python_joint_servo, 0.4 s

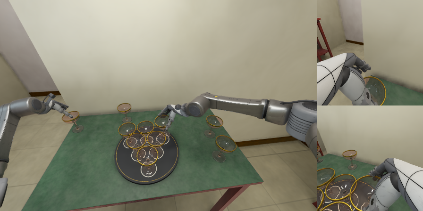R joints 76 45 -83 86 -93 27 -132, 652 39 172, -18 53 -83, 94 34 1, 90, tips 9 -5 134, 26 103 137, 6 99 136, -11 99 131. L joints 19 52 23 72 -135 63 -140, 678 639 171, 44 -34 -83, -60 -80 0, 104, tips 9 10 133, 25 -109 136, 7 -113 135, -11 -113 131. Torso joints 666. Base. Camera 143 12 660, 80 8 -60, 11 -99 0
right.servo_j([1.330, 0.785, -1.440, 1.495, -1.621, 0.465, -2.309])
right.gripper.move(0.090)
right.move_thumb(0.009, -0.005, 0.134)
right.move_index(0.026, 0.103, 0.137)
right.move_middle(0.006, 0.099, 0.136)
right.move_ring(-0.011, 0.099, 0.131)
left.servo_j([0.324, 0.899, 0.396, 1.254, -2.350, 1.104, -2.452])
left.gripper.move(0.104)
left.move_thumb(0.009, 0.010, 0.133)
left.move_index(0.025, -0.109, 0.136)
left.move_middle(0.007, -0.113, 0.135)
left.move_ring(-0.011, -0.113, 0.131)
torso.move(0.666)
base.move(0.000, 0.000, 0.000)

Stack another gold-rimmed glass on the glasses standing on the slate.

right.servo_j([1.316, 0.787, -1.433, 1.495, -1.598, 0.460, -2.345])
right.gripper.move(0.075)
right.move_thumb(0.005, 0.013, 0.136)
right.move_index(0.025, 0.098, 0.138)
right.move_middle(0.007, 0.090, 0.134)
right.move_ring(-0.011, 0.100, 0.131)
left.servo_j([0.327, 0.896, 0.397, 1.242, -2.365, 1.094, -2.452])
left.move_index(0.025, -0.112, 0.135)
left.move_middle(0.007, -0.112, 0.135)
